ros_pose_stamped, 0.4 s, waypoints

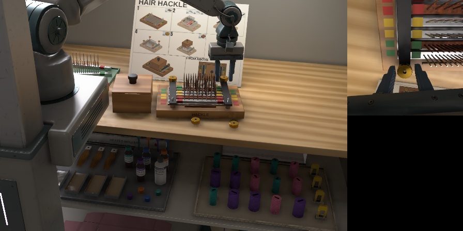R 541 -422 69, 0 0 -100, -24 97 0, 36. Base. Camera -883 -466 716, 86 13 -49, 16 -99 2
pose: {position: {x: 0.5408, y: -0.4222, z: 0.0687}, orientation: {x: -0.123, y: 0.992, z: -0.001, w: 0.001}}
gripper: {position: 0.0361}
base: {forward: 0.0000, left: 0.0000, turn_left: 0.000}

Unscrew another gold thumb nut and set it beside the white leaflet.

pose: {position: {x: 0.5394, y: -0.4222, z: 0.0685}, orientation: {x: 0.365, y: 0.931, z: 0.000, w: 0.000}}
